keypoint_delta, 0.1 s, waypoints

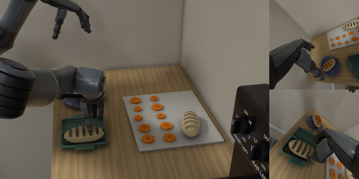R -139 660 953, 0 100 -1, -6 1 100, 60, tips 17 8 124, 27 85 125, 6 85 125, -16 85 121. L -214 450 1177, 0 100 0, -83 0 -56, 96, tips 17 13 122, 29 -106 123, 6 -107 125, -18 -107 121. Base. Camera 1637, 0 50 87, 100 0 0

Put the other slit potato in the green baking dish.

R518496503493501495507501504t500499500i500500500m500499500r500500500 L500500500
